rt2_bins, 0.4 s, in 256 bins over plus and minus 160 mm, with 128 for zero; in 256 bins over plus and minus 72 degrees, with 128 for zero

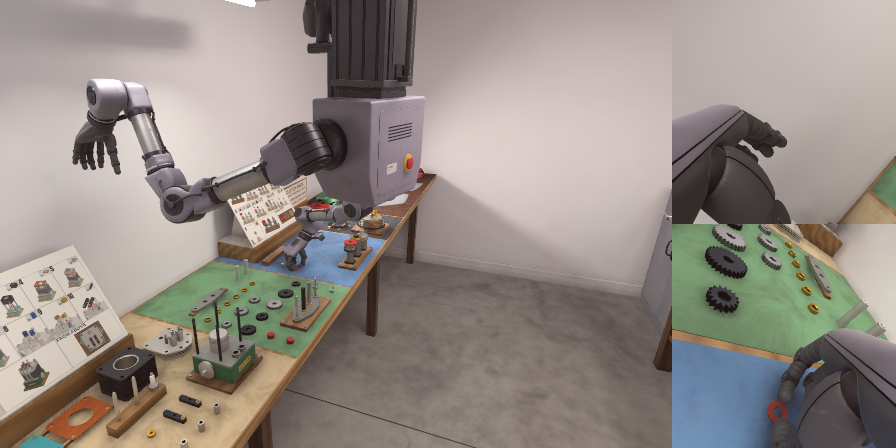R 503 -230 818, 0 1 -100, 27 96 1, 6, tips 15 30 108, 22 59 110, 5 44 68, -11 40 61, -27 38 55. L 593 424 1370, 0 0 -100, -100 0 0, 96, tips 15 12 123, 26 -105 124, 5 -106 125, -16 -106 122, -40 -102 103. Base. Camera -585 944 1618, 56 -75 -35, -80 -60 0

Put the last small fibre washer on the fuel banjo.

0 123 115 160 128 128 129 255 128 128 128 128 128 128 128 128 128 128 129 127 128 128 128 128 128 128 128 128 128 0 128 128 128 128 128 128 128 128 128 128 128 128 128 128 128 128 128 128
